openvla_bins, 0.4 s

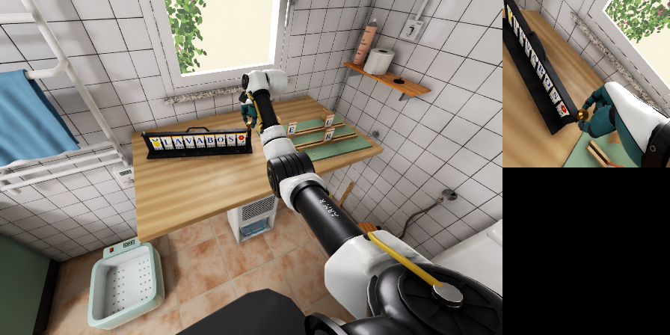R -8 -181 793, -2 70 72, -59 -59 55, 11, tips 12 28 124, 17 63 125, 7 45 69, -10 41 62, -22 41 56. Base. Camera 570, 2 -70 -72

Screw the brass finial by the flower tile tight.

128 128 128 128 128 128 46 126 115 131 126 141 131 128 128 128 128 128 128 128 128 128 128 128 128
